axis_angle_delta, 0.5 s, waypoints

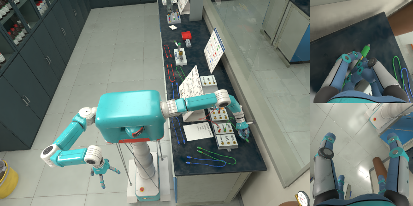R 400 -119 1186, 0 0 -100, 0 100 0, 126, tips 0 -73 123, 72 0 123, 0 72 123, -72 0 123. L 64 810 893, 67 22 -71, 67 24 71, 0, tips 0 -17 97, 9 0 124, 0 16 70, -7 0 123. Base. Camera 849 227 2226, -67 -5 -74, 3 100 -8

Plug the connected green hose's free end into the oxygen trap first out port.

right position: 0.0 0.0 0.0; thumb: 0.0 0.0 0.0
left position: -5.8 1.0 2.0; rotation: 0.20 0.98 0.09 19.9; thumb: 0.0 -0.7 -1.2; index: -1.0 0.0 -0.5; middle: 0.0 0.1 0.8; ring: 1.2 0.0 -0.7
base: 0.0 0.0 0.0
